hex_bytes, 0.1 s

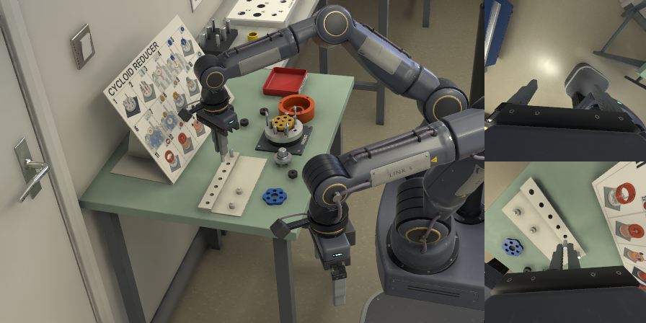R -154 1097 1491, 1 100 0, -67 0 75, 9. L 69 986 928, 0 100 0, -19 0 98, 110. Base. Camera 1186, -6 61 79, 100 9 0

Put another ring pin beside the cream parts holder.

801801855800800800FFF800800800800800800000800800800
